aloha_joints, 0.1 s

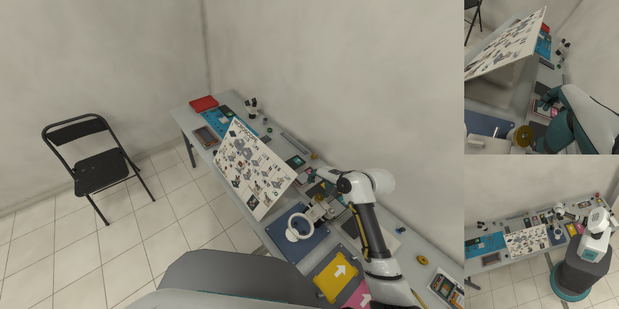R joints 2 29 115 40 -78 -11, 442 -298 185, 0 0 -100, 90 43 0, 54, tips 10 10 124, 24 79 126, 7 79 126, -10 40 66, -22 39 59. Torso joints 444. Base. Camera 69 2 783, 65 7 -76, 10 -99 0
[0.041, 0.508, 2.010, 0.690, -1.354, -0.200, 0.57, 0.010, 0.010, 0.124, 0.024, 0.079, 0.126, 0.007, 0.079, 0.126, -0.010, 0.040, 0.066, -0.022, 0.039, 0.059, 0.444, 0.000, 0.000, 0.000]

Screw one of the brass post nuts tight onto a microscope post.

[0.011, 0.531, 2.034, 0.700, -1.339, -0.176, 0.55, 0.022, 0.012, 0.125, 0.024, 0.080, 0.125, 0.007, 0.079, 0.126, -0.010, 0.040, 0.066, -0.022, 0.039, 0.059, 0.444, 0.000, 0.000, 0.000]
